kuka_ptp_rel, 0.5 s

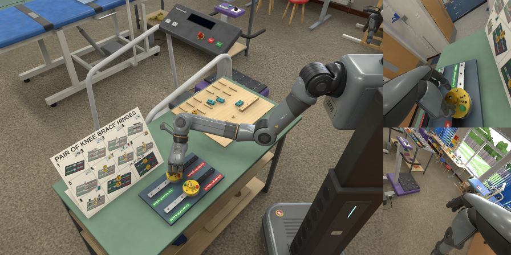R joints 86 79 -53 120 -102 99 -102, 472 -154 476, 0 -1 -100, 94 -34 0, 96, tips 17 -13 122, 29 106 123, 6 107 125, -18 107 121. L joints -5 24 71 71 -25 -95 94, -1 743 87, 1 1 -100, 98 -18 1, 19, tips 16 -21 123, 26 -71 125, 6 -43 74, -13 -40 67. Torso joints 770. Base. Camera -823 680 1142, 72 -1 -70, -1 -100 0

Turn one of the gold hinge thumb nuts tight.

R: PTP_REL {A1 0.07, A2 -0.24, A3 -0.09, A4 -0.17, A5 -0.10, A6 0.07, A7 0.00}
L: PTP_REL {A1 2.07, A2 2.87, A3 0.84, A4 -4.87, A5 -1.18, A6 -2.78, A7 5.73}
L: GRIP(19.8)
